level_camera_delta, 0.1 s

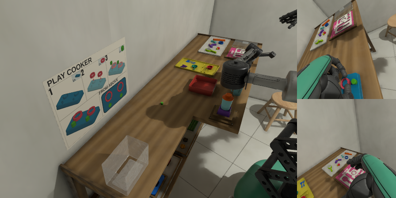R 769 344 1179, -76 64 13, 9 -10 99, 96, tips 15 -12 123, 21 106 124, 4 106 125, -13 107 122, -28 104 102. L 556 611 1066, 1 100 0, -14 0 -99, 9, tips 16 -29 107, 19 -61 108, 7 -45 63, -10 -43 57, -22 -42 51. Base. Camera 650, 0 60 80, 100 0 0

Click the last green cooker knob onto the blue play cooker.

R500500500 L481471497506494501501t501500500i499497500m500501506r500501504l501501503 B500500500
